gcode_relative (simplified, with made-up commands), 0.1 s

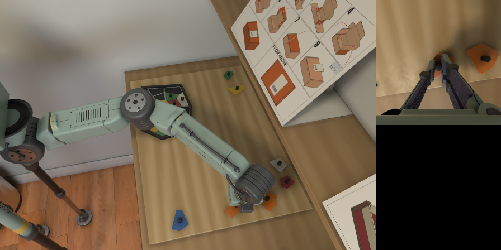R 786 -318 39, 6 20 -98, 96 -28 0, 12. Base. Camera 542 -578 859, 19 58 -80, 95 -31 0

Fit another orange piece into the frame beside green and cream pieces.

G91 G1 X-0.8 Y-2.7 Z14.0 A0.0 B0.0 C0.0 S8.4
